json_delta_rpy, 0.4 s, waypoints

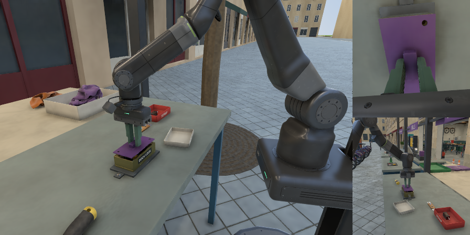R 600 81 75, 0 0 -100, 96 -27 0, 17. Base. Camera 364 643 404, 16 -91 -38, -99 -17 0

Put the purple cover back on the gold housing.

{"arm": {"position": {"x": -0.5, "y": 0.2, "z": -1.7}, "rotation": {"roll": 0.1, "pitch": -0.1, "yaw": 0.0}, "grip": 0.00}, "base": {"forward": -0.1, "left": -0.1, "turn_left": 0.0}}
